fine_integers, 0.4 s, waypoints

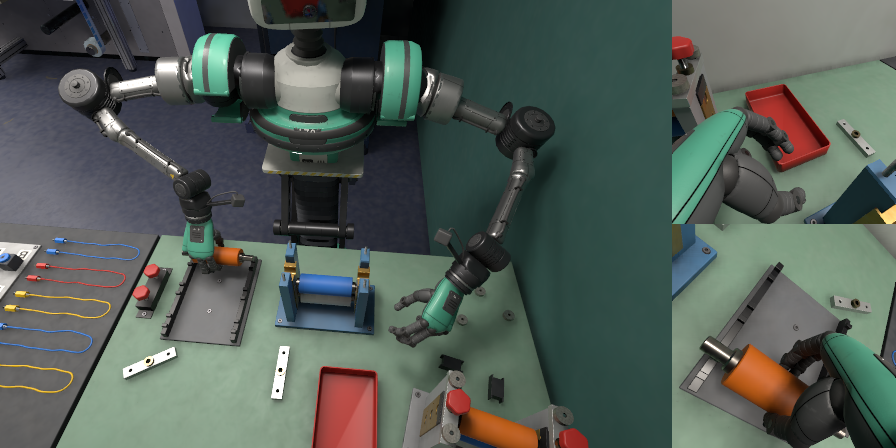R 288 -230 83, -29 3 -96, 96 -4 -29, 40, tips 15 21 124, 23 75 125, 6 76 125, -10 41 57, -22 42 52. L 474 220 172, -10 -63 -77, -99 16 0, 38, tips 15 -20 125, 24 -73 125, 6 -74 125, -10 -40 66, -21 -39 59. Base. Camera 775 98 849, -62 -3 -78, -6 100 1
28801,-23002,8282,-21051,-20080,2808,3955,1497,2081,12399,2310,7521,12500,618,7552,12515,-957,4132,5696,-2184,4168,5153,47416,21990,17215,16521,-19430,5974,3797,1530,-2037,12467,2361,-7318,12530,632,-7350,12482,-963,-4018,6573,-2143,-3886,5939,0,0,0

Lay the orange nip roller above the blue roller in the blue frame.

31494,-21179,13746,-20979,-19103,2169,2493,1799,5367,11300,2162,5840,12114,618,5864,11986,-1009,4181,5650,-2179,4153,5067,47426,22001,17195,16520,-19427,5973,3748,1537,-2039,12471,2359,-7245,12525,629,-7355,12478,-967,-4033,6536,-2154,-3943,5932,-19,0,-2
